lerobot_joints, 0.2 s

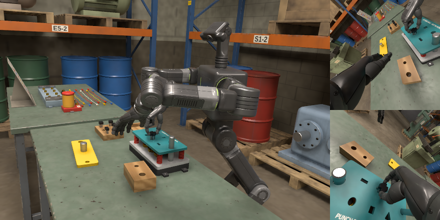R joints 91 -3 -93 106 -128 88 -87, 359 154 140, 0 0 -100, 95 31 0, 15, tips 15 27 124, 15 67 125, 6 45 63, -10 42 56, -22 41 51. L joints 114 74 -109 80 -53 73 121, 460 430 217, 0 0 -100, -50 87 0, 23, tips 69 -88 86, 31 -122 114, 6 -130 121, -20 -123 115, -44 -104 100. Torso joints 334. Base. Camera 531 1344 589, -18 -95 -27, -98 17 5
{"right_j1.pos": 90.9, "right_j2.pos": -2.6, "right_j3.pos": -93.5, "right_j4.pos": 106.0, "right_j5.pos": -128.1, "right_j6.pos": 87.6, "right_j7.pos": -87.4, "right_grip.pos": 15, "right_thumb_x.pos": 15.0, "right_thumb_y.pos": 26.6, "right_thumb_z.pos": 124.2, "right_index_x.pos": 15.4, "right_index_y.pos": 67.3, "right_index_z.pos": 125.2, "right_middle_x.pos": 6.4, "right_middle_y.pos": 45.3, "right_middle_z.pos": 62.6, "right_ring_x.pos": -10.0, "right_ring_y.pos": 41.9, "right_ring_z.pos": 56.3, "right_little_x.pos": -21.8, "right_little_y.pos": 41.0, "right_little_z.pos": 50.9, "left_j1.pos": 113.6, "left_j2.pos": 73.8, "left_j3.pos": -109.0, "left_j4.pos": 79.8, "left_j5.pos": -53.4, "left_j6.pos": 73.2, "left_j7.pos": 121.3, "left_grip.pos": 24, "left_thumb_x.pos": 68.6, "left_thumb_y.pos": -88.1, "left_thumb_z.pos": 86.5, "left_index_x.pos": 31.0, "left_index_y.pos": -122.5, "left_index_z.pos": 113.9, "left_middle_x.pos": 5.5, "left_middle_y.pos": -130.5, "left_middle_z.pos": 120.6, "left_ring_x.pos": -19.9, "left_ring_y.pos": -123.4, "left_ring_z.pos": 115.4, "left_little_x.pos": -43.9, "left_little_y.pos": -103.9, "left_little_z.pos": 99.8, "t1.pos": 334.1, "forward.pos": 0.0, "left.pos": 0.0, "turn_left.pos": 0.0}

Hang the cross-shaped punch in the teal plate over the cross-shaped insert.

{"right_j1.pos": 89.4, "right_j2.pos": -2.5, "right_j3.pos": -93.3, "right_j4.pos": 106.1, "right_j5.pos": -129.5, "right_j6.pos": 88.1, "right_j7.pos": -87.8, "right_grip.pos": 0, "right_thumb_x.pos": 16.1, "right_thumb_y.pos": 41.2, "right_thumb_z.pos": 120.3, "right_index_x.pos": 17.2, "right_index_y.pos": 53.3, "right_index_z.pos": 121.2, "right_middle_x.pos": 6.5, "right_middle_y.pos": 44.6, "right_middle_z.pos": 63.2, "right_ring_x.pos": -10.3, "right_ring_y.pos": 41.7, "right_ring_z.pos": 56.5, "right_little_x.pos": -21.2, "right_little_y.pos": 40.6, "right_little_z.pos": 51.3, "left_j1.pos": 113.5, "left_j2.pos": 73.8, "left_j3.pos": -109.0, "left_j4.pos": 79.8, "left_j5.pos": -53.4, "left_j6.pos": 73.1, "left_j7.pos": 121.3, "left_grip.pos": 24, "left_thumb_x.pos": 68.8, "left_thumb_y.pos": -87.9, "left_thumb_z.pos": 86.6, "left_index_x.pos": 31.2, "left_index_y.pos": -122.1, "left_index_z.pos": 114.7, "left_middle_x.pos": 5.5, "left_middle_y.pos": -130.4, "left_middle_z.pos": 120.6, "left_ring_x.pos": -19.9, "left_ring_y.pos": -123.3, "left_ring_z.pos": 115.5, "left_little_x.pos": -44.2, "left_little_y.pos": -103.5, "left_little_z.pos": 99.9, "t1.pos": 334.6, "forward.pos": 0.0, "left.pos": 0.0, "turn_left.pos": 0.0}
